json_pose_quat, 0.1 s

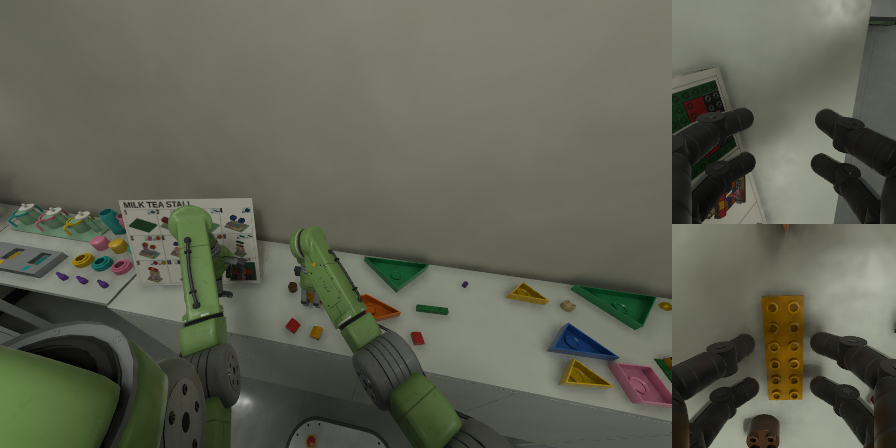R 470 152 32, 0 0 -100, -100 -2 0, 38, tips 18 -27 146, 18 26 146, -18 27 147, -18 -27 147. L 410 396 115, 1 0 -100, -100 0 -1, 42, tips 19 29 146, 18 -29 146, -18 -29 146, -18 29 147. Base. Camera 114 17 714, 71 13 -70, 18 -98 0
{"right": {"position": [0.470, 0.152, 0.032], "rotation": [0.001, -0.713, 0.701, -0.001], "gripper": 0.038, "thumb": [0.018, -0.027, 0.146], "index": [0.018, 0.026, 0.146], "middle": [-0.018, 0.027, 0.147], "ring": [-0.018, -0.027, 0.147]}, "left": {"position": [0.410, 0.396, 0.115], "rotation": [0.002, -0.709, 0.706, -0.002], "gripper": 0.042, "thumb": [0.019, 0.029, 0.146], "index": [0.018, -0.029, 0.146], "middle": [-0.018, -0.029, 0.146], "ring": [-0.018, 0.029, 0.147]}, "base": [0.000, 0.000, 0.000]}

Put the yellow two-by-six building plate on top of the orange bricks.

{"right": {"position": [0.470, 0.152, 0.018], "rotation": [0.002, -0.713, 0.701, -0.001], "index": [0.018, 0.027, 0.146], "middle": [-0.018, 0.027, 0.146], "ring": [-0.018, -0.027, 0.146]}, "left": {"position": [0.410, 0.397, 0.115], "middle": [-0.018, -0.030, 0.147], "ring": [-0.018, 0.029, 0.146]}}
